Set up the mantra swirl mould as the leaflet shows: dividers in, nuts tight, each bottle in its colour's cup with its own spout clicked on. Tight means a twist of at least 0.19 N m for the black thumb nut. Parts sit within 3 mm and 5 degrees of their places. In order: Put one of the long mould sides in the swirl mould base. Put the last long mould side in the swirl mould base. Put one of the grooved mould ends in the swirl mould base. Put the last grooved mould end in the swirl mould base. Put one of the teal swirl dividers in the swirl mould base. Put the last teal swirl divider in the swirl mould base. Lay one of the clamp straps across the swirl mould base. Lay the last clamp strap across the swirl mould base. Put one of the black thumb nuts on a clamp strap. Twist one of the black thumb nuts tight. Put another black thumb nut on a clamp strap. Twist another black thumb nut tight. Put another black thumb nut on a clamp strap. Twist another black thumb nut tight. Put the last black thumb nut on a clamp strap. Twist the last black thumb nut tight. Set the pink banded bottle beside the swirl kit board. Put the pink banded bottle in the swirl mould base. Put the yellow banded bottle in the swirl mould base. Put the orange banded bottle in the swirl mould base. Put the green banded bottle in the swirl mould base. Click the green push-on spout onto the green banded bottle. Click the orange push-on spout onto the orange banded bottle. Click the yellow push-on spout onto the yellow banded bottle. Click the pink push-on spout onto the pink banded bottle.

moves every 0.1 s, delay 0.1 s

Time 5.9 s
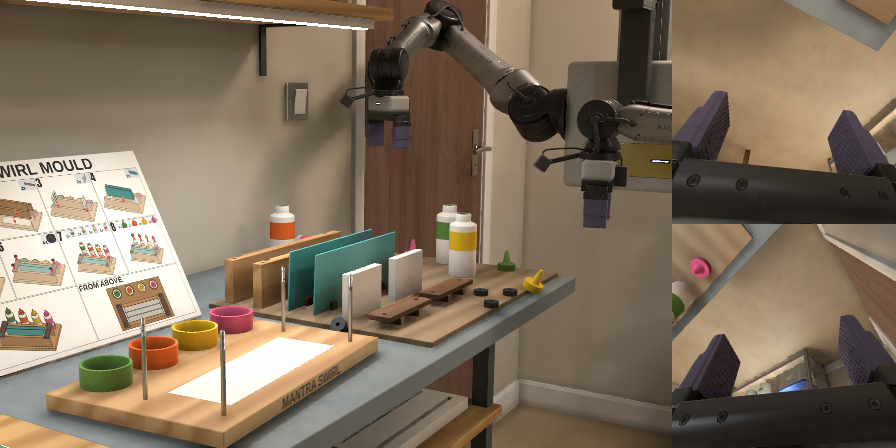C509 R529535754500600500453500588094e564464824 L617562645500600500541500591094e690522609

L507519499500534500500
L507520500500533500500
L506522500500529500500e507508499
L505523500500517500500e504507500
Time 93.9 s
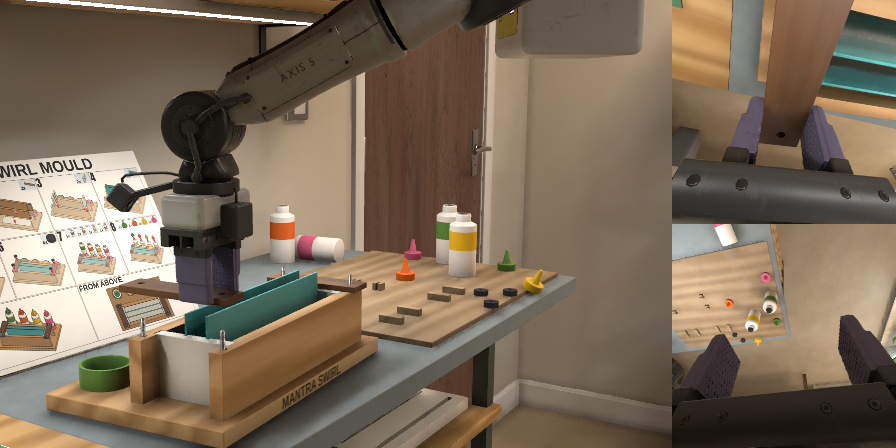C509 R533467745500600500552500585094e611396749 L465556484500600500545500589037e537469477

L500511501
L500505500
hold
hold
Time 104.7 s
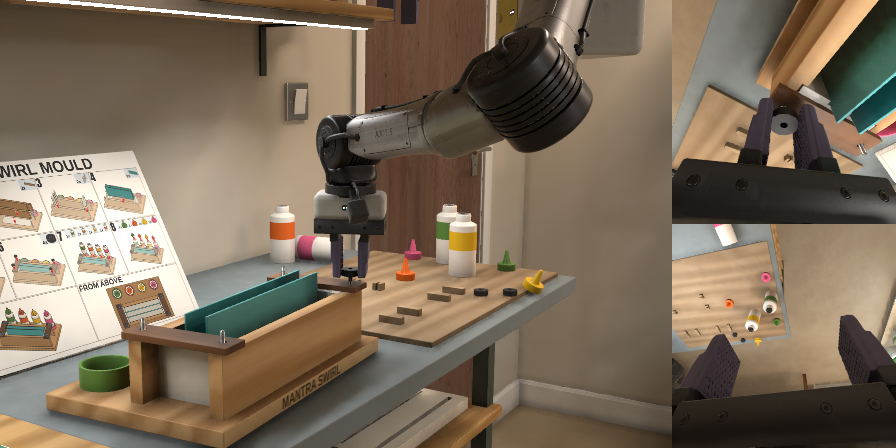C509 R533467745500600500552500585094e611396749 L504564552500600502401500511023e550500485

Le498499500
L500501501
hold
hold
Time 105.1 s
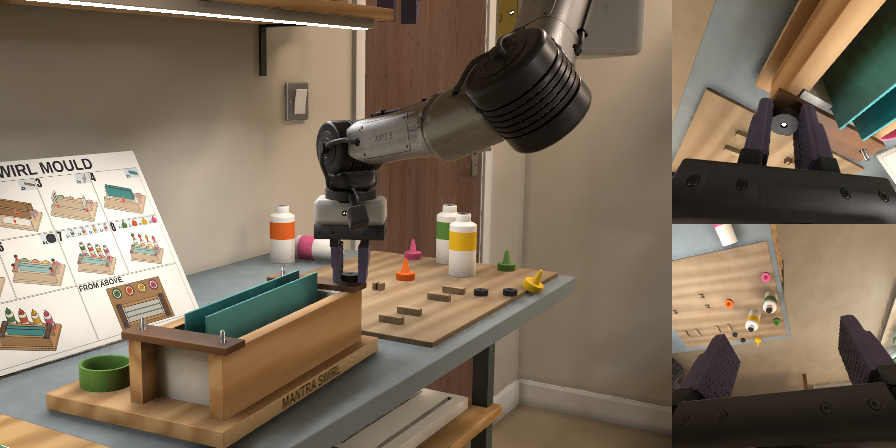C509 R533467745500600500552500585094e611396749 L505565552500600502401500511023e549500485

L500501501500511500500
L500501501500525500500
L500501501500538500500
L500501501500549500500
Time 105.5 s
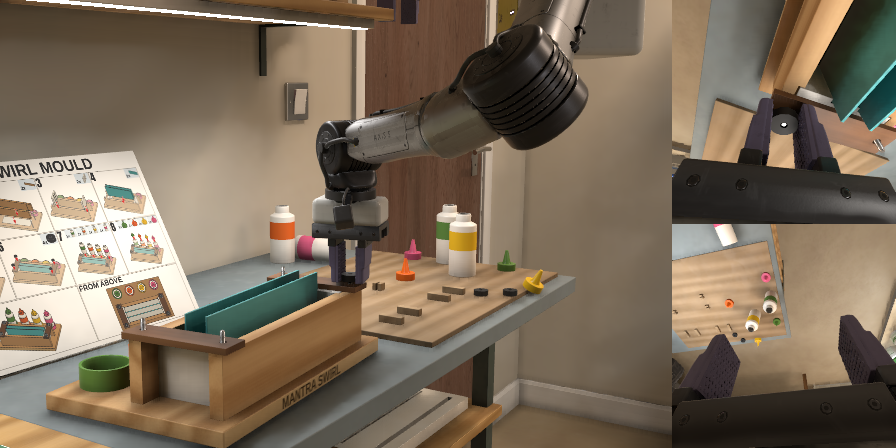C509 R533467745500600500552500585094e611396749 L505565552500600502407500536023e549499485

L500501501500554500500
L500501501500554500500e488489499
L500501501500554500500
L500501501500555499500
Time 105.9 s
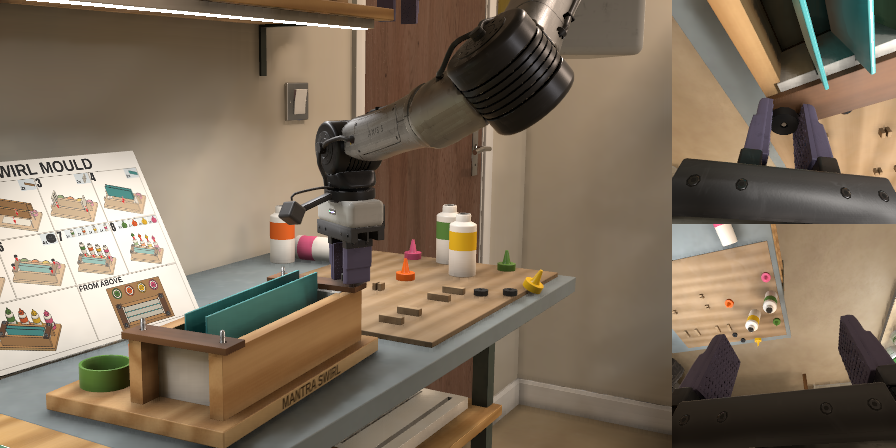C509 R533467745500600500552500585094e611396749 L505565552501600501460500592023e544495485

L500501501500555499500
L500501501500554500500
L500501501500554500500
L500501501500555500500
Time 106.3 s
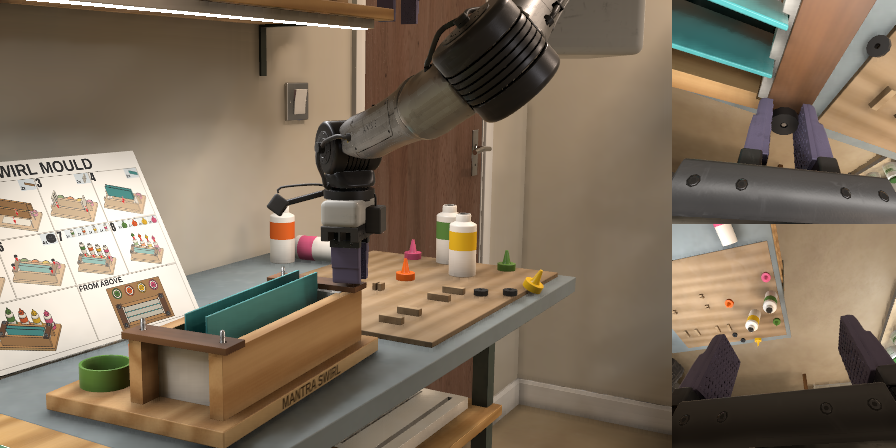C509 R533467745500600500552500585094e611396749 L505565552502600499541500591023e541492484

L500501501500555500500e490490500
L500501501500555500500
L500501501500554500500
L500501500500554499500
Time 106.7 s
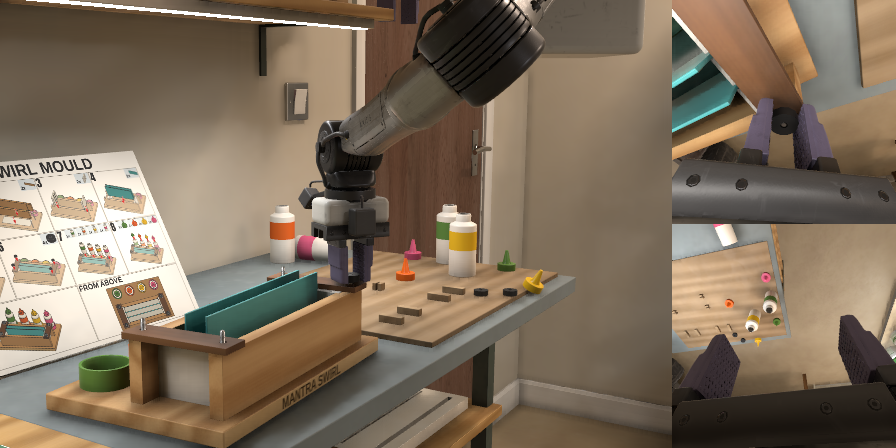C509 R533467745500600500552500585094e611396749 L505565552500600498595500532023e537488485

L500501500500554499500
L500500500500555500500
L500500501500554500500e491490500
L500500501500554500500
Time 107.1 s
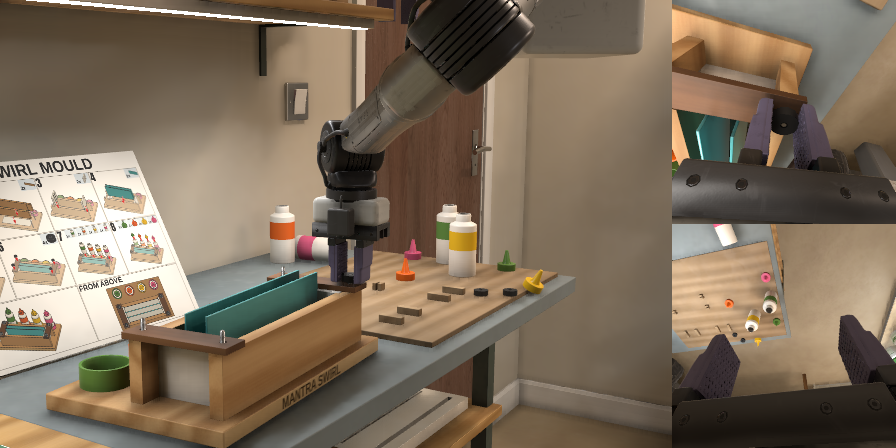C509 R533467745500600500552500585094e611396749 L505566552499600498588500452023e534485484

L500500501500555500500
L500500501500554500500
L500500501500554500500
L500500501500554500500
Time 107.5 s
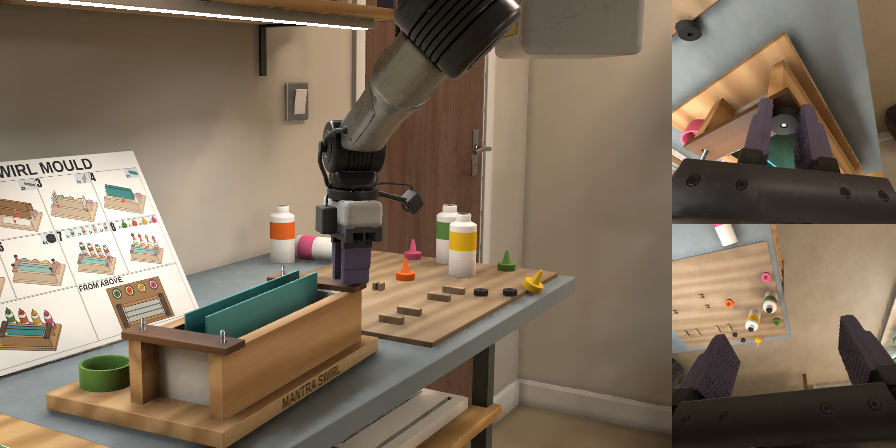C509 R533467745500600500552500585094e611396749 L505566552498600499534500406023e530480485

L500500501500554500500e489488503
L500500501500552500500
L500500501500542500500
L500500501500530500510
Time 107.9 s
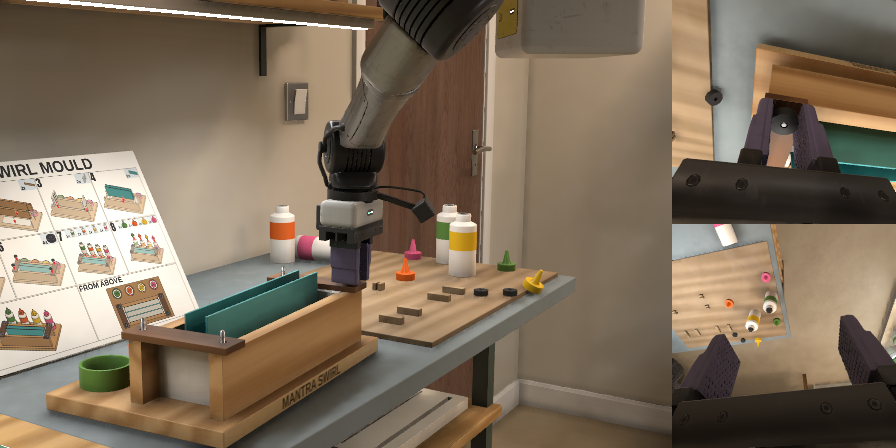C509 R533467745500600500552500585094e611396749 L505566552498600501448500414023e527476486

L500500501500516500508
hold
hold
L500500499500498500500
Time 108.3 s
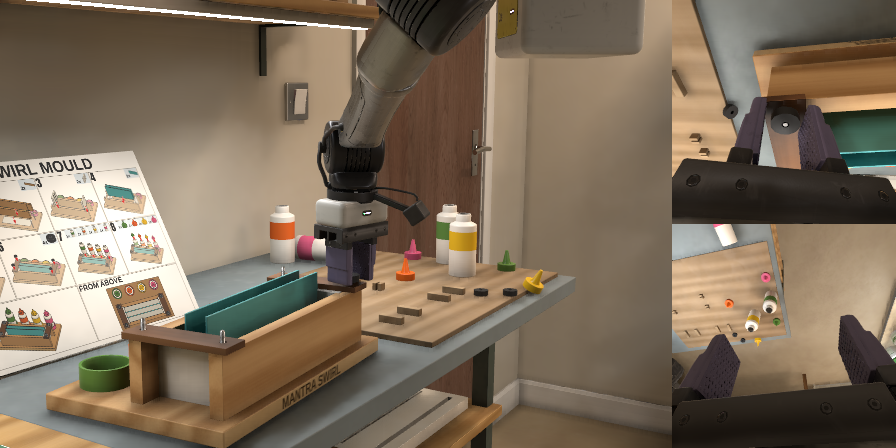C509 R533467745500600500552500585094e611396749 L505566552498600501432500427033e525474486

L500500499500489500500
L500500500500477500500
L500500500500464499500
L500500500500454499500
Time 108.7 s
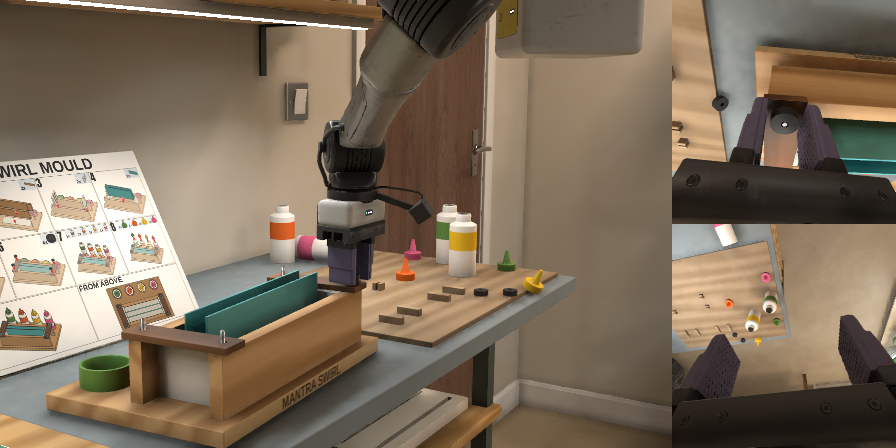C509 R533467745500600500552500585094e611396749 L505566552498600501451500413031e526475486

L500500499499450500500
L500501500499449500500
L500501500500448500500
L500500500500449500500
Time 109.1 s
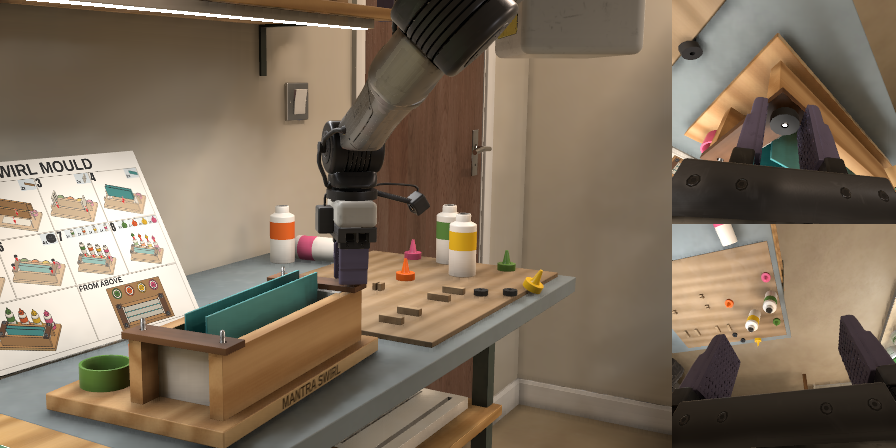C509 R533467745500600500552500585094e611396749 L504566552499600499525500403031e530480485

L500500500500449500500e505506499
L500500500500449500500
L500500500500449500500
L501500500500449500500
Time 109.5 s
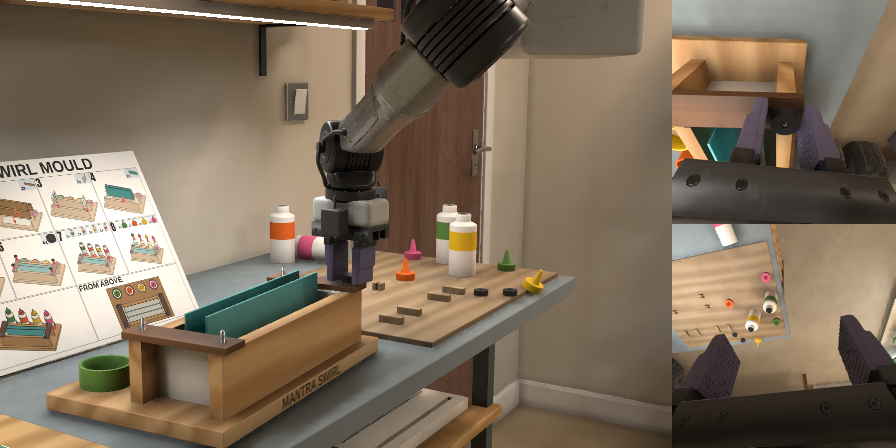C509 R533467745500600500552500585094e611396749 L504566552500600499586500449031e533483485

L500500500500449500500
L500500500500449500500
L500500500500449500500
L500500500500449500500e506506500
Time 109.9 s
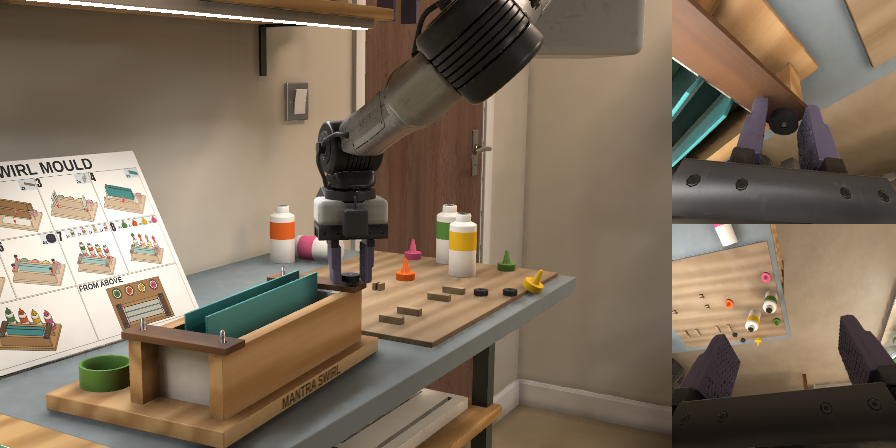C509 R533467745500600500552500585094e611396749 L505566552501600499597500525031e536487484

L500500500500449500500
L500500501500449500500
L501501501500449500500
L500501500500449501500
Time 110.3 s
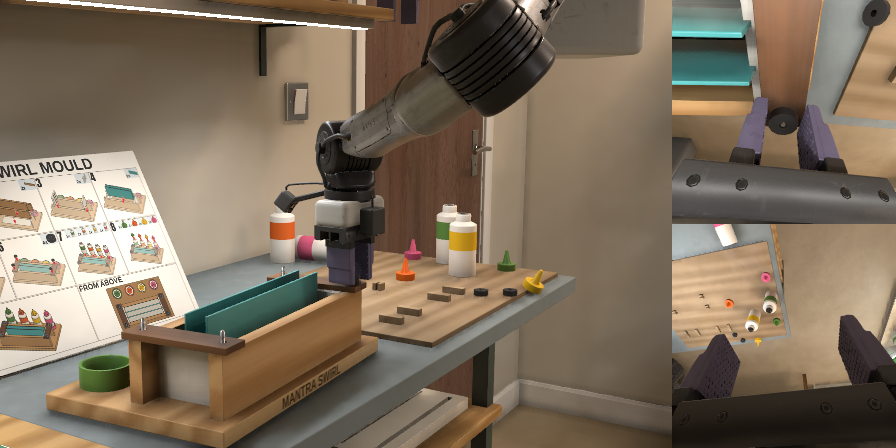C509 R533467745500600500552500585094e611396749 L505566552501600500552499586031e539490484

L500500500500449501500e507506500
L500500500500449500500
L499500500500449500500
L500500500500449500500
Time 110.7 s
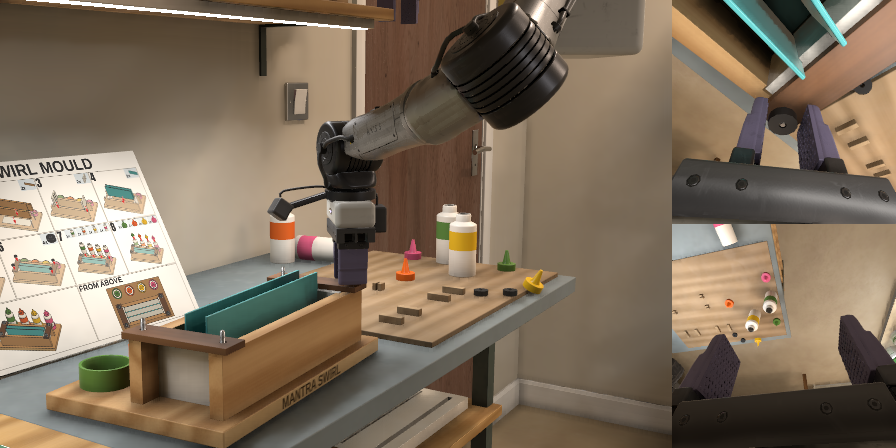C509 R533467745500600500552500585094e611396749 L505566552500600500476500597031e543493484

L500500500500449500500
L500500500499449500500e507508502
L500500500499449500500
L500500500500450501500
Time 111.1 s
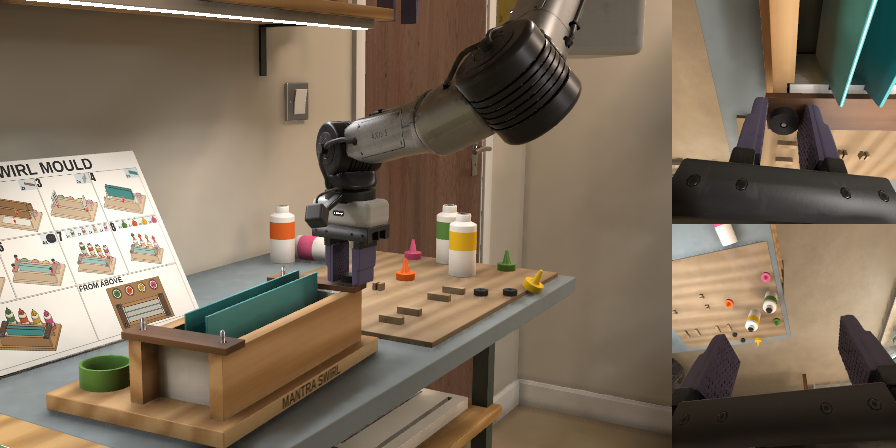C509 R533467745500600500552500585094e611396749 L504566552500600500415500553031e547497485

L501501500500459501500
L500500500500470500483
L499500500500483500500
L500500500500494500500
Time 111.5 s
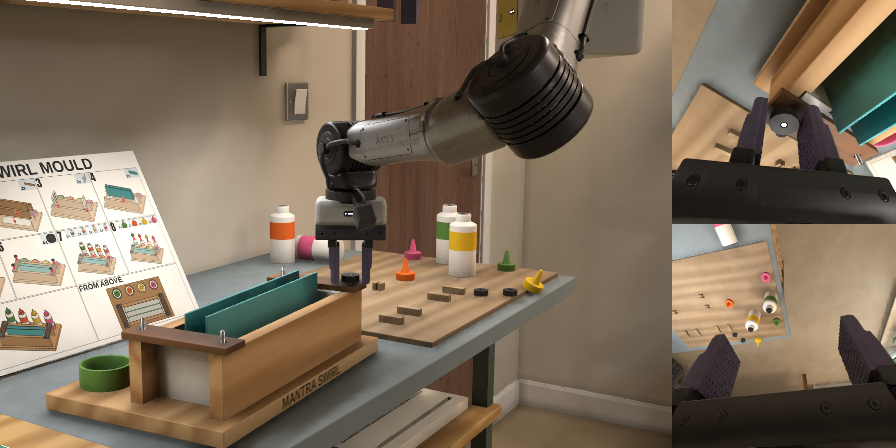C509 R533467745500600500552500585094e611396749 L504566552500600500400500500031e550501486

L500500500500499500500
hold
hold
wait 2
L500500500500511500500e495495498
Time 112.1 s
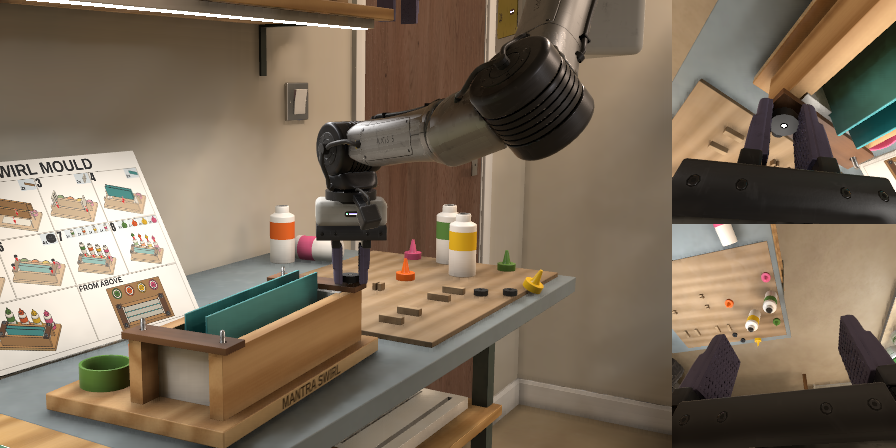C509 R533467745500600500552500585094e611396749 L505566552500600500400500497023e551502487

L500500500500524500500
L500500500500537500500
L500500500500546500500
L500500500500550500500
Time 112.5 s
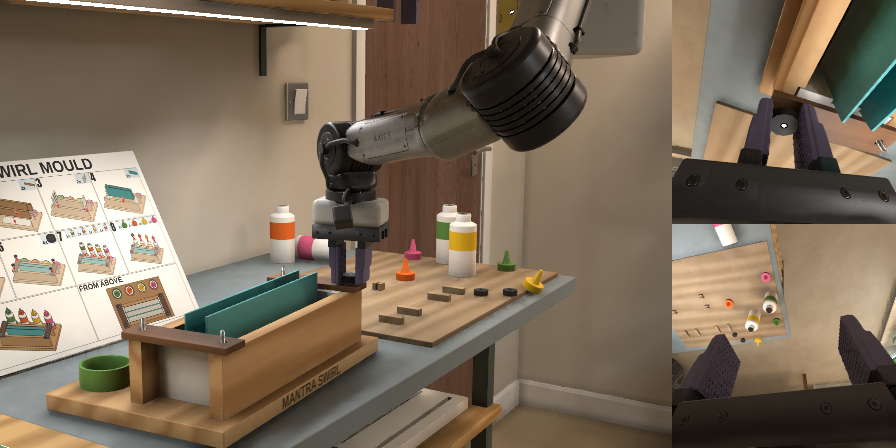C509 R533467745500600500552500585094e611396749 L505566552500600500408500539023e548499486

L500499500500551500500
L500499500500551500500e490489498
L500499501500551500500
L500499501500551500500
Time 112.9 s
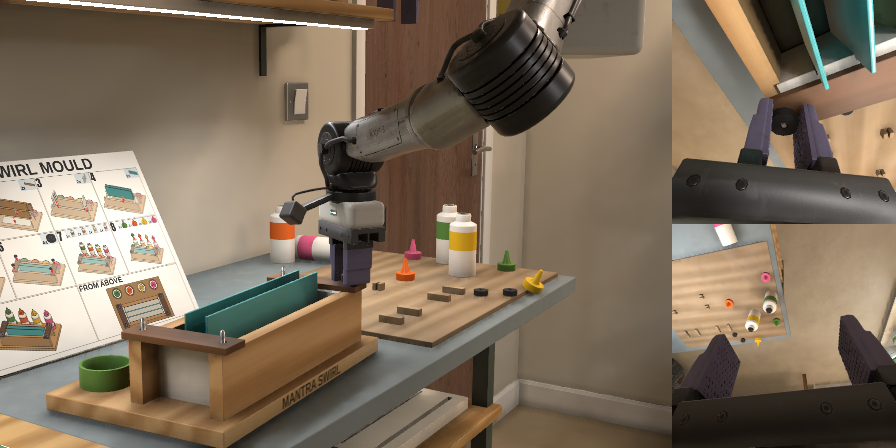C509 R533467745500600500552500585094e611396749 L505566552500600500461500592023e545495485

L500499501500552500500
L500499501500551500500
L500499501500551500500
L500499501500551500500e490491500
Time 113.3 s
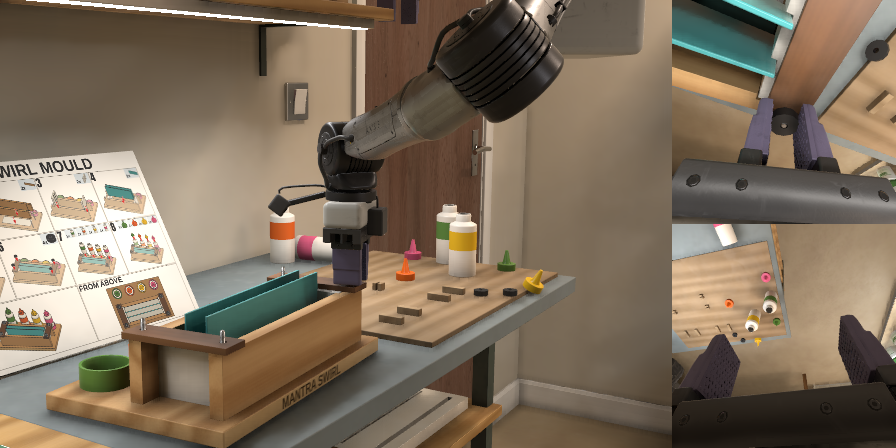C509 R533467745500600500552500585094e611396749 L505566552500600500537500593023e541492484

L500499501500552500500
L500499501500551500500
L500499501500551500500
L500499501500551500500
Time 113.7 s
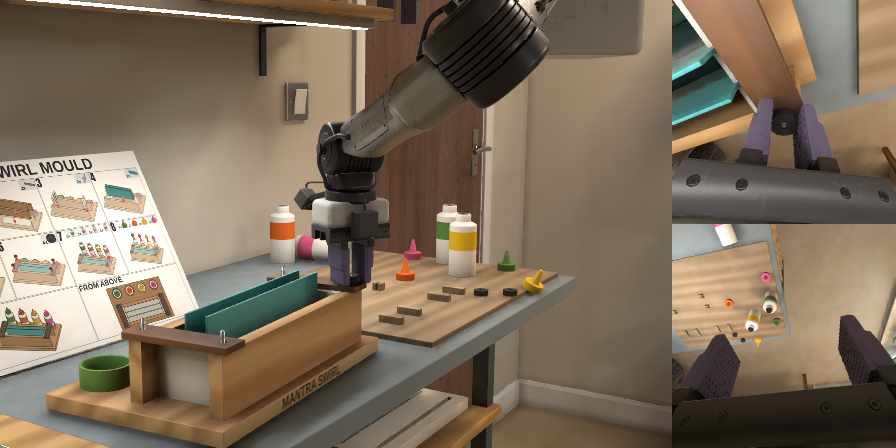C509 R533467745500600500552500585094e611396749 L505566552500600500592500540023e538488484

L500499501500552500500e490490501
L500499501500551500500
L500499501500551499500
L500499501500551499500
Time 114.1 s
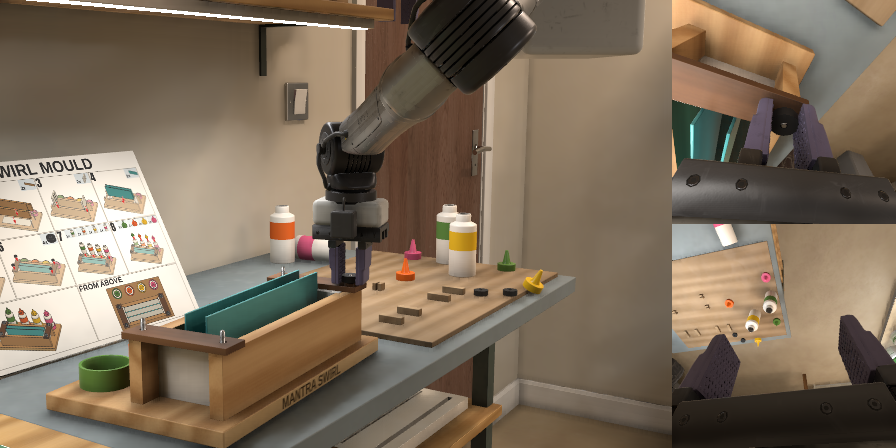C509 R533467745500600500552500585094e611396749 L504566552500600500593500464023e534484484

L500499501500551500500
L500499501500552500500
L500499501500551500500
L500499501500551500500e490490502
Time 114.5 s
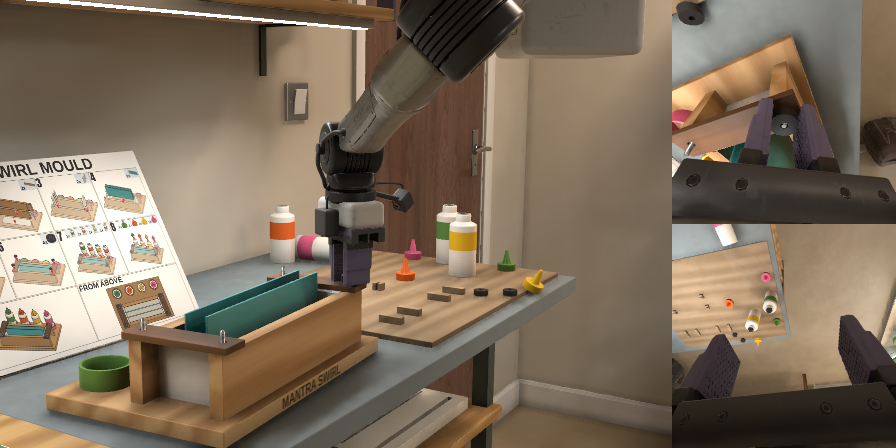C509 R533467745500600500552500585094e611396749 L504566552500600500540500408023e531481485

L500499501500551500500
L500499501500552500500
L500499501500550500500
L500499501500541500500
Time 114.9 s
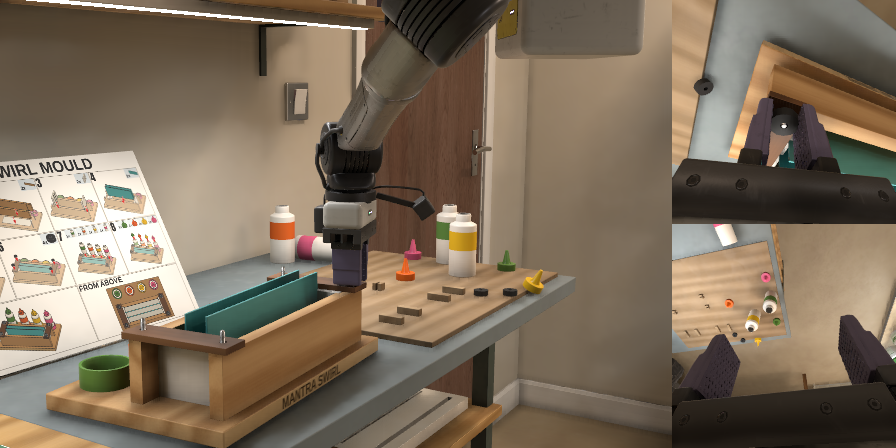C509 R533467745500600500552500585094e611396749 L504566552500600500474500404023e527478486

L500499500500529500510
L500499500500516500508
hold
hold
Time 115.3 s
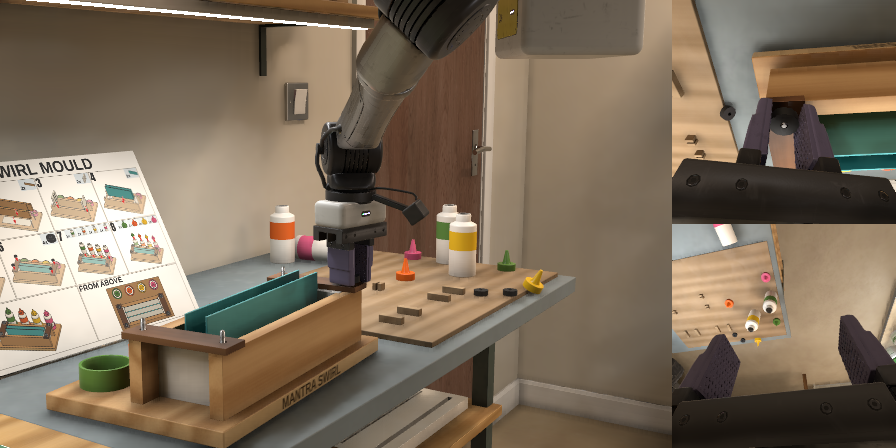C509 R533467745500600500552500585094e611396749 L504566552500600500433500426029e525475486

L500500500500497500500
L500500500500488500500
L501500500500477500500
L501500500500464500500
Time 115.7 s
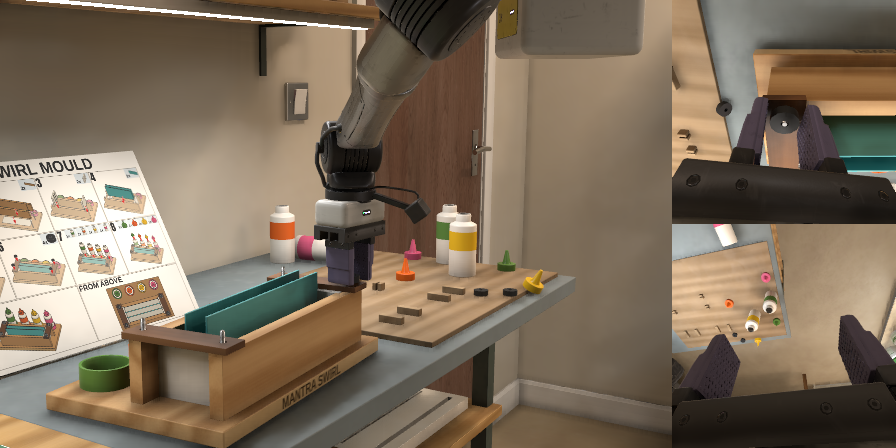C509 R533467745500600500552500585094e611396749 L504566552500600500443500418031e526476486

L500500500500454500500e505506499
L500500500500450500500
L500500500500449500500
L500500500500448500500
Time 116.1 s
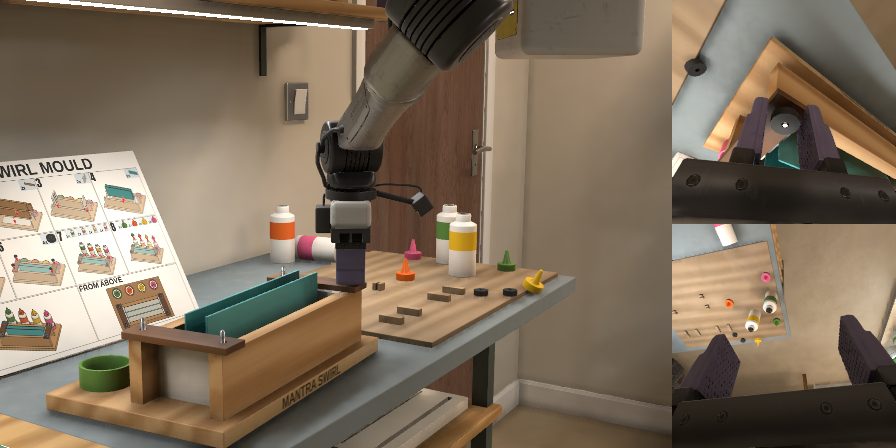C509 R533467745500600500552500585094e611396749 L505566552500600500508500400031e528478485

L499500499500449500500
L500500500500449500500
L500500500500449500500
L500500500500449500500
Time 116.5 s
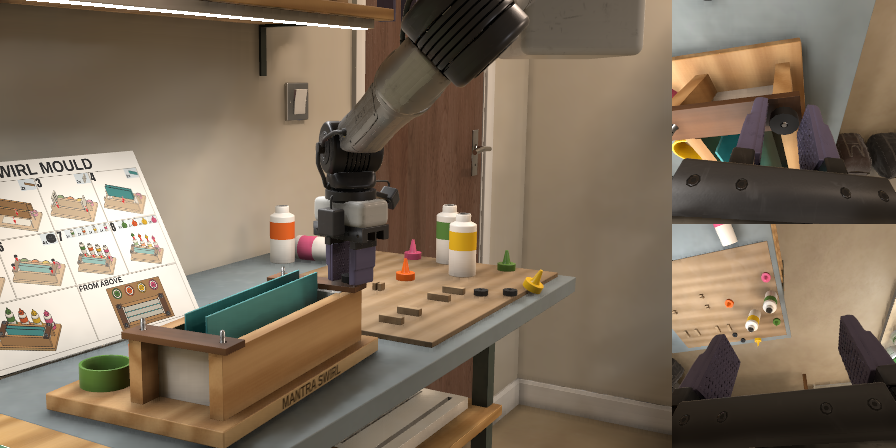C509 R533467745500600500552500585094e611396749 L505566552500600500576500435031e532482484

L500500500500449500500e505505500
L500501500500449500500
L500500500500449500500
L501500500500449500500
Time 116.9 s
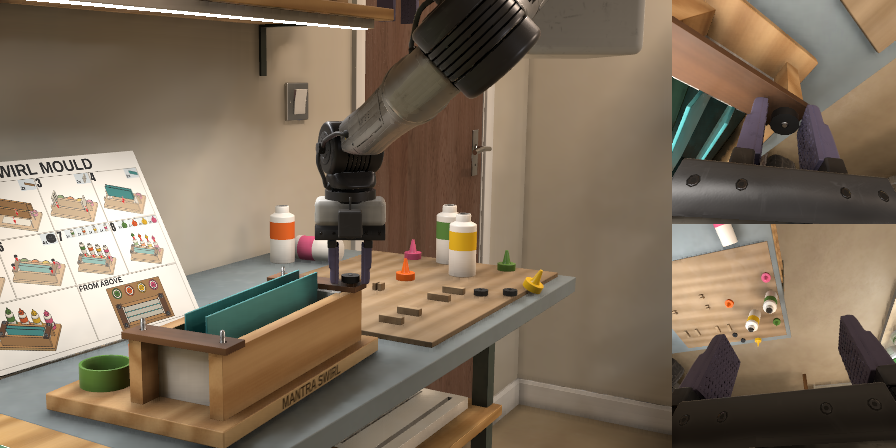C509 R533467745500600500552500585094e611396749 L504566552500600500600500508031e535485484

L500500500500449500500
L500500501500449500500
L500500501500449500500
L500500500500449500500e505506501
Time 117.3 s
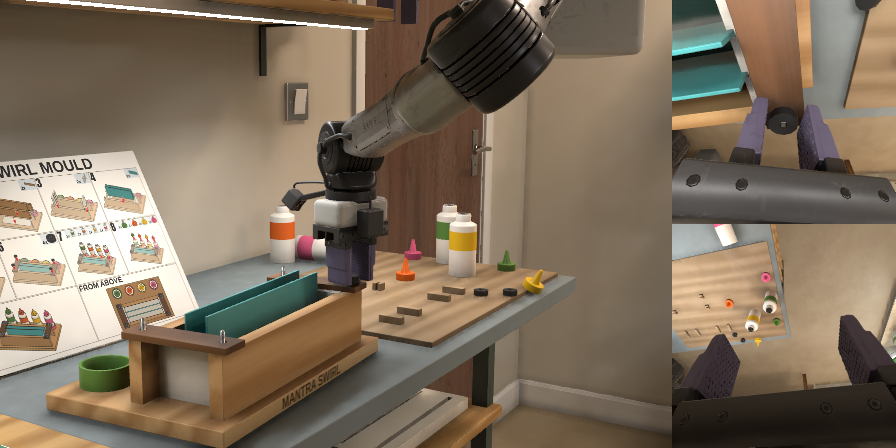C509 R533467745500600500552500585094e611396749 L505566552500600500566500575031e539489484

L500500500500449500500
L500500500500448500500
L500500500500449500500
L500500500500449500500
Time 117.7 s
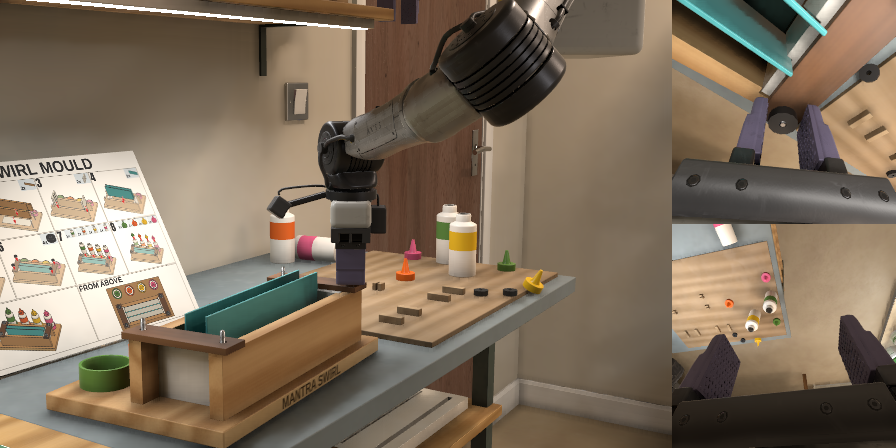C509 R533467745500600500552500585094e611396749 L505566552500600500493500600031e542493484

L500500500500449500500
L500500500500449500500e507508502
L500500500500449500500
L500500500500449500500
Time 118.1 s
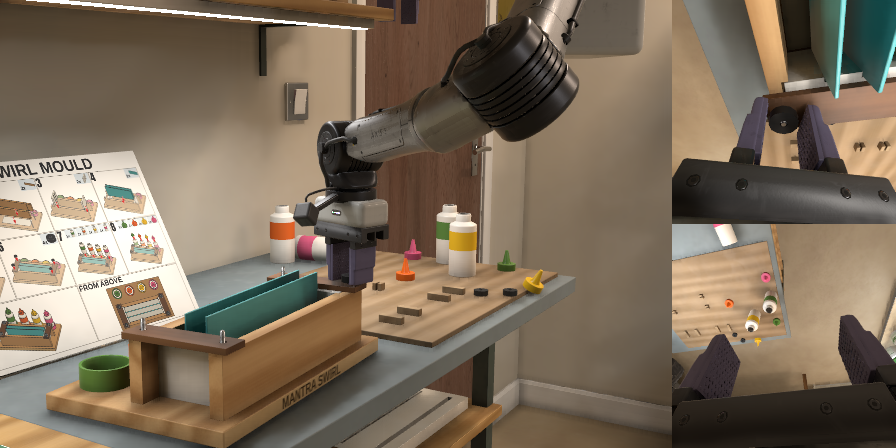C509 R533467745500600500552500585094e611396749 L505566552500600500432500573031e546497485

L500501500500450500500
L500500500500459500500e506506502
L500500500500470500483
L500500500499483500500
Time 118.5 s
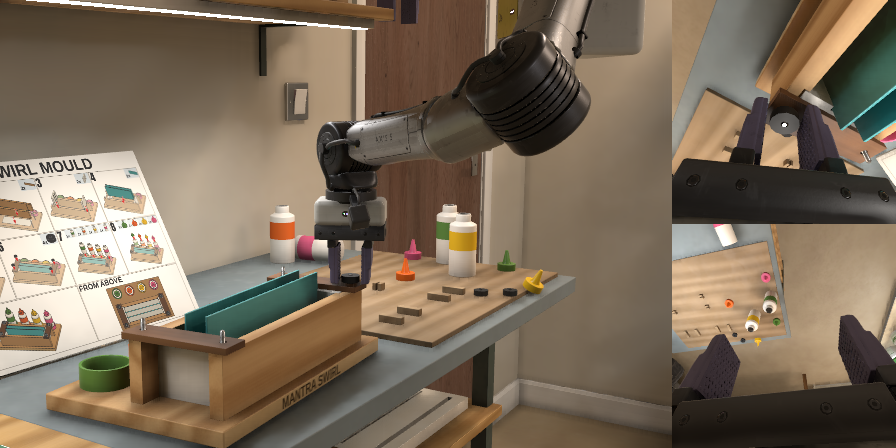C509 R533467745500600500552500585094e611396749 L505566552500600500400500505031e550500486

L500500500500494500500
L500500500500499500500
hold
L500500501500500500500
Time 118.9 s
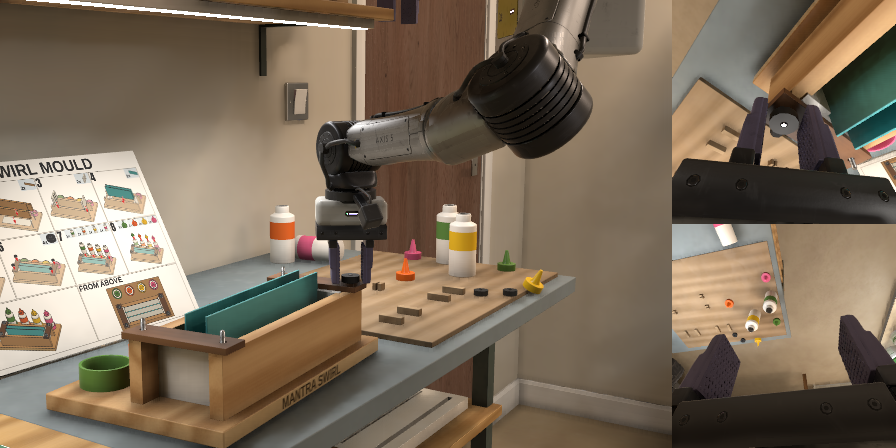C509 R533467745500600500552500585094e611396749 L505566552500600500400500495031e550501486

hold
L500500500
hold
hold
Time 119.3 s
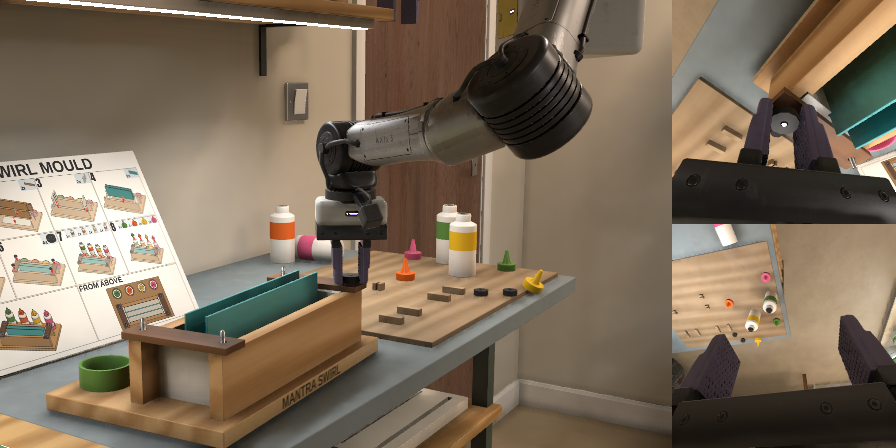C509 R533467745500600500552500585094e611396749 L505566552500600500400500495023e550501487

L500500500500511500500
L500500500500524500500
L500500500500537500500
L500500500500546500500
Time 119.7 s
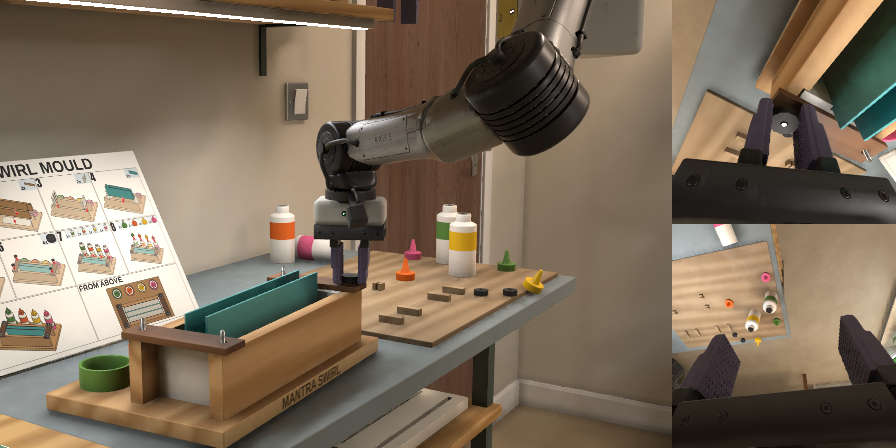C509 R533467745500600500552500585094e611396749 L505566552500600500402500520023e549500486

L500500500500550500500e490488496
L500500500501552500500
L500500500501551500500
L499500500500551500500
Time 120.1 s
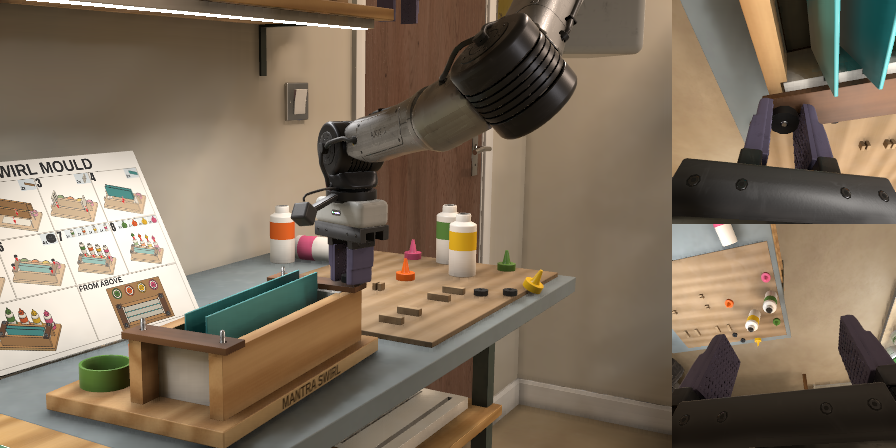C509 R533467745500600500552500585094e611396749 L505566552500600500443500582023e545496485

L499500500500552500500
L499500500501552500500
L499500501501551500500e490490498
L499500501501551500500
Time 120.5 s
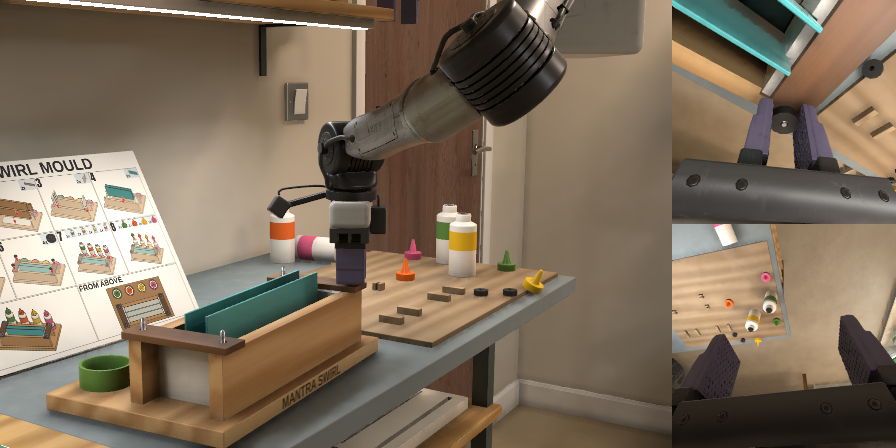C509 R533467745500600500552500585094e611396749 L505566552500600500518500598023e542493484

L499500501500552500500
L499500501500552500500
L499500501500551500500
L500500501500551499500
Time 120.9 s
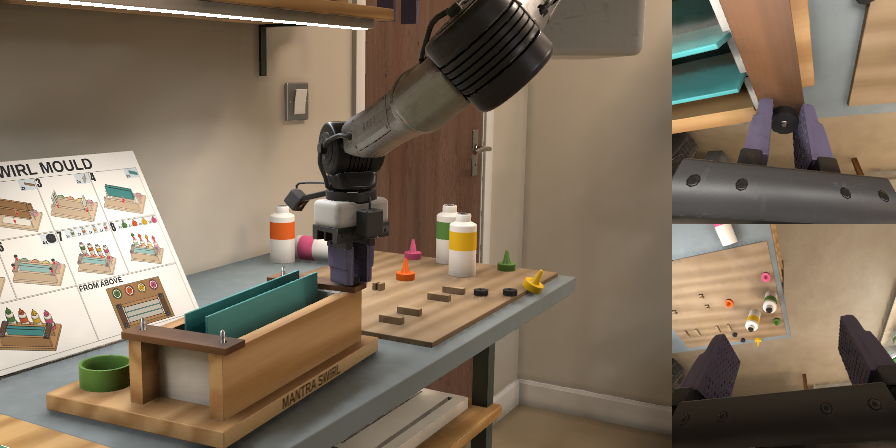C509 R533467745500600500552500585094e611396749 L505566551500600500582500557023e539489484

L500500501500552499500e490490501
L500500502501552499500
L500500502500552499500
L500500502500552500500
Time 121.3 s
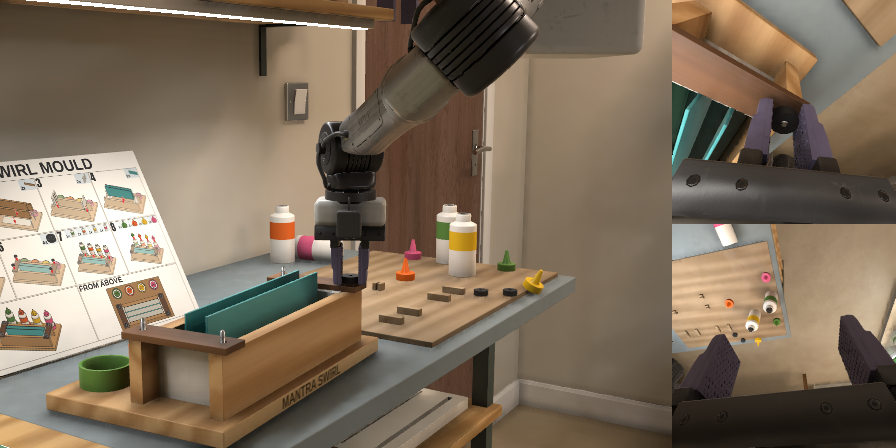C509 R533467745500600500552500585094e611396749 L504566551500600500598500483023e535485484

L500500501500551500500
L501500501500552499500
L501500501500552499500
L501500501500551499500e490490502
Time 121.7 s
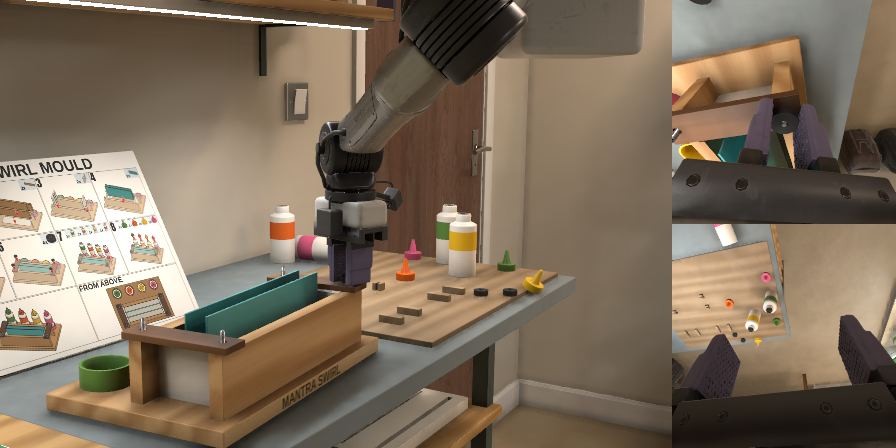C509 R533467745500600500552500585094e611396749 L504566552500600500557500418023e532482485

L501500501500551499500
L501499501500552499500
L501499501500552500500
L501499501500550500500
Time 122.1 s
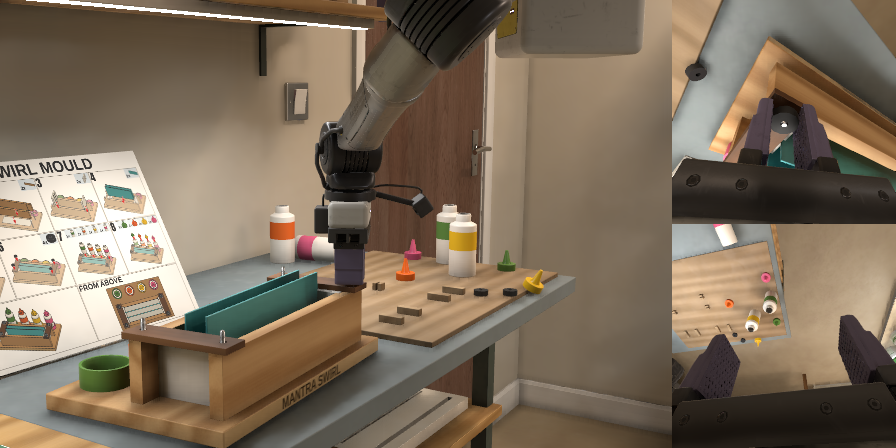C509 R533467745500600500552500585094e611396749 L504566552500600500482500402023e528478485

L501499500500541500500
L501499500500529500510
L501499500500515500508
L501499500500505500500
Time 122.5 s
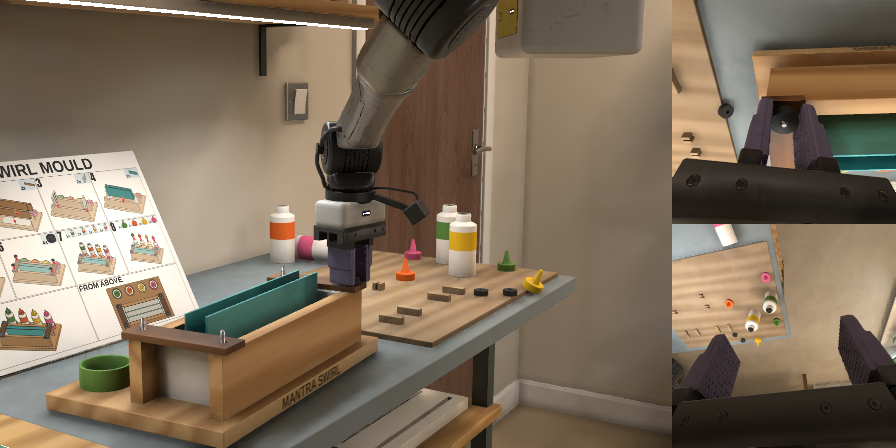C509 R533467745500600500552500585094e611396749 L504566552500600500434500425024e525475486

hold
L499500500500498500500
L500500500500489500500
L500500500500477500500
